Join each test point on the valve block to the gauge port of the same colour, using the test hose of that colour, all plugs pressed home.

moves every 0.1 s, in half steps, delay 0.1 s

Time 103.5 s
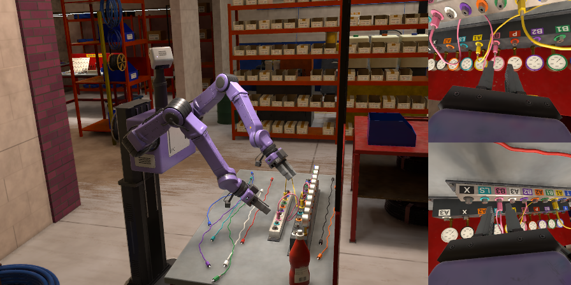C517 R543700649571570504488507599027e458590642 L575677687557574464563489577027e511583766

R457464485474468528500 L532458594539526517500e562518624
R461462481472470528500 L556476593541526515500e561540600
R460462477470472528500 L574492589539526515500
R460462473470472528500 L580506587539526515500
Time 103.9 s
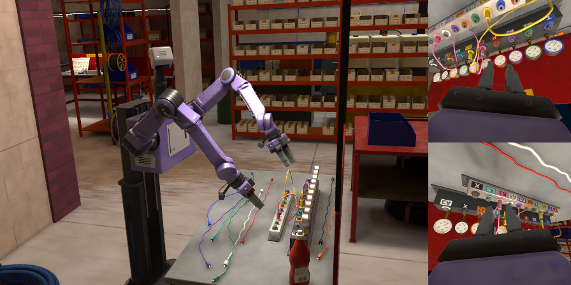C517 R537695647560580505471517594027e453584644 L579670701547584473573481566027e519585781

R462462468468474528500 L576518589539524515500
R464462466466478530500 L566528594539524515500
R461464460466480530500 L547538601539524513500
R461470456468480532500 L527544608539524513500e520532525
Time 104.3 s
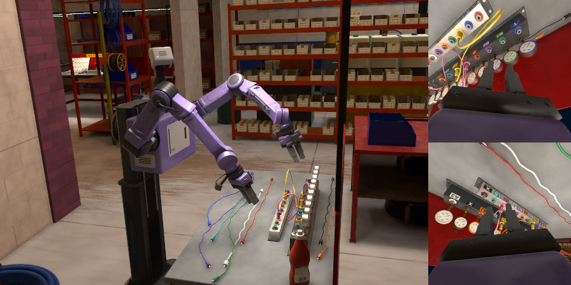C517 R530689642546589498453527584027e448577649 L591672715536592487583475549027e526594788

R465486452470480534500 L503550610539526513500e514522531
R469504448470480536500 L485552609539526513500e508514534
R475522450470482536500 L471556604539524513500e504506530
R477536451472482538500 L461556603539524513500e500502528
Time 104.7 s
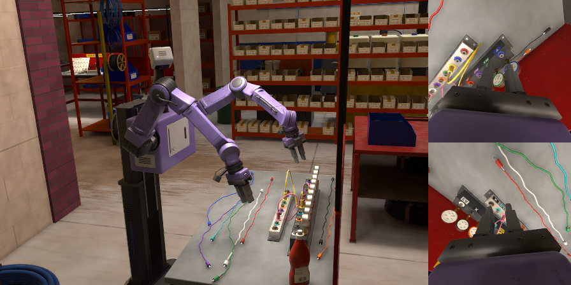C517 R524685635530594486439531573027e448575654 L594680733528596503591473530027e529598792

R479544459472482538500 L457556601539524513500e500500524
R481548461472482538500 L453556601539524513500e499502522
R484550465472480536500 L452556599539524513500
R484552469474480536500 L452556599541524513500
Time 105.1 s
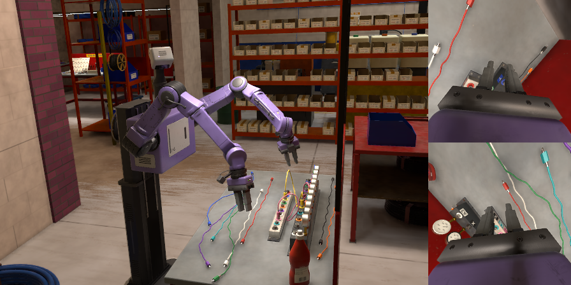C517 R520693626510595471424526559027e460581659 L586690752521595523597476509027e529598798

R486552473474480536500 L450556597539524515500
R488552477474480538500 L448558592539524515500e504508502
R489550481474478538500 L445558582539524515500e508512493
R491546487474478538500 L446556570539524513500e511516481
